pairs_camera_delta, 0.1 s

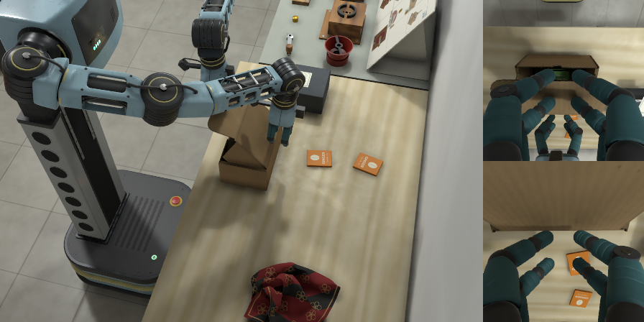R 103 -68 1517, -1 58 81, 26 -78 56, 21, tips 19 -19 130, 19 19 131, -19 19 131, -19 -19 131. L -56 -157 1484, 9 60 79, 26 -78 57, 18, tips 18 17 132, 19 -17 132, -19 -18 131, -19 17 131. Base. Camera 1311, -4 -59 -80

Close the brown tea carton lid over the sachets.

R: position x=-7 y=+4 z=+8 rotation rx=-0.1 ry=+0.0 rz=+0.0 grip=+1 thumb thumb_x=+0 thumb_y=-1 thumb_z=+0 index index_x=+0 index_y=+0 index_z=+0 middle middle_x=+0 middle_y=+1 middle_z=+0 ring ring_x=+0 ring_y=+0 ring_z=+0 | L: position x=+0 y=+3 z=+4 rotation rx=-0.8 ry=+2.9 rz=-2.1 grip=-1 thumb thumb_x=+0 thumb_y=+0 thumb_z=+0 index index_x=+0 index_y=+0 index_z=+0 middle middle_x=+0 middle_y=+1 middle_z=+0 ring ring_x=+0 ring_y=+0 ring_z=+0 | base forward=+0 left=+0 turn_left=+0.0
